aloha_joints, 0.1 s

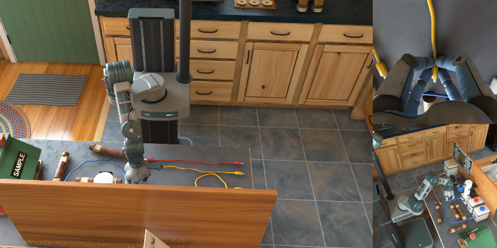R joints 57 -74 39 102 0 38 63, 533 -26 19, 0 0 -100, 69 -73 0, 18, tips 0 -14 158, 16 0 158, 0 22 158, -22 0 158. Torso joints 590. Base. Camera 1458 169 1401, -68 0 -73, -1 100 1
[1.003, -1.289, 0.686, 1.786, -0.003, 0.668, 1.103, 0.11, 0.000, -0.014, 0.158, 0.016, 0.000, 0.158, 0.000, 0.022, 0.158, -0.022, 0.000, 0.158, 0.590, 0.000, 0.000, 0.000]

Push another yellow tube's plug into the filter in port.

[1.003, -1.289, 0.687, 1.785, -0.003, 0.668, 1.102, 0.01, 0.000, -0.009, 0.158, 0.009, 0.000, 0.157, 0.000, 0.021, 0.158, -0.022, 0.000, 0.157, 0.590, 0.000, 0.000, 0.000]
